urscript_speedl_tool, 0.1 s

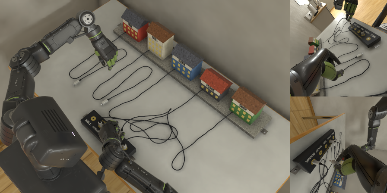R -108 1213 661, 50 66 56, -76 2 65, 2, tips 16 35 123, 16 58 125, 7 45 63, -10 43 56, -22 42 51. L -176 1195 972, 2 100 2, -71 0 70, 10, tips 15 -29 124, 15 -65 126, 6 -43 74, -10 -40 66, -22 -39 60. Base. Camera 1337, -1 83 56, 100 1 0

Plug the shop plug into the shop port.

speedl(in_tool([0.077, 0.065, 0.022, 0.01, -0.55, 0.06]), a=5) # right
rq_move(255) # right
set_thumb([0.000, 0.000, 0.000]) # right
set_index([0.000, 0.000, 0.000]) # right
set_middle([0.000, 0.000, 0.000]) # right
set_ring([0.000, 0.000, 0.000]) # right
set_little([0.000, 0.000, 0.000]) # right
speedl(in_tool([0.000, 0.000, 0.000, 0.00, 0.00, 0.00]), a=5) # left
rq_move(227) # left
set_thumb([0.000, 0.000, 0.000]) # left
set_index([0.000, 0.000, 0.000]) # left
set_middle([0.000, 0.000, 0.000]) # left
set_ring([0.000, 0.000, 0.000]) # left
set_little([0.000, 0.000, 0.000]) # left
set_base([0.000, 0.000, 0.00])
